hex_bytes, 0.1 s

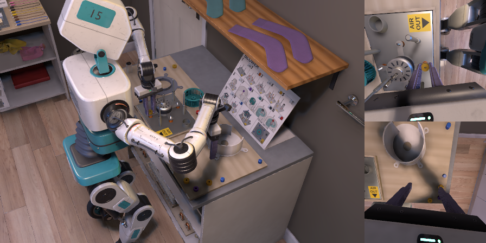R 113 1197 1094, 0 100 0, 36 0 -93, 91. L -157 1279 1419, 0 100 0, -84 0 -54, 24. Base. Camera 2142, 0 69 72, 100 0 0

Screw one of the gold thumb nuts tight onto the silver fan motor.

8008008008008008004AF800800800800800800B7A800800800
